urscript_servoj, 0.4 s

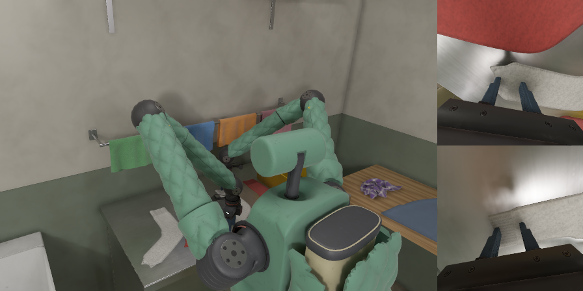R joints -50 140 28 113 109 -50 146, 710 -309 14, 0 0 -100, -99 11 0, 40. L joints 125 0 -126 127 103 -43 137, 456 -131 14, 0 0 -100, 46 -89 0, 40. Torso joints 644. Base. Camera -445 708 948, 70 -59 -40, -63 -78 3
servoj([-0.8789, 2.4374, 0.4882, 1.9730, 1.8991, -0.8745, 2.5418]) # right
rq_move(162) # right
servoj([2.1824, 0.0008, -2.2043, 2.2168, 1.8032, -0.7446, 2.3933]) # left
rq_move(162) # left
set_torso([0.644])
set_base([0.000, 0.000, 0.0000])

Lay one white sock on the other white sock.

servoj([-0.8825, 2.4375, 0.4879, 1.9715, 1.8995, -0.8731, 2.5403]) # right
rq_move(176) # right
servoj([2.1787, 0.0005, -2.2056, 2.2138, 1.8044, -0.7451, 2.3896]) # left
rq_move(176) # left
set_torso([0.643])
